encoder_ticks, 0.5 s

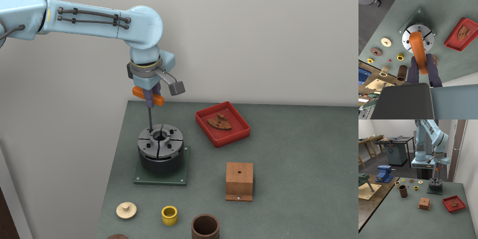R joints -19 38 14 80 -30 72 -138, 584 265 201, 2 0 -100, 46 89 1, 15. Torso joints 582. Camera 784 -719 1058, -10 73 -68, 99 10 -5
1833,2485,2203,2960,1703,2872,476,15,582

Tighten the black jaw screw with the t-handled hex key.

1716,2462,2024,2995,1826,2861,1108,0,582
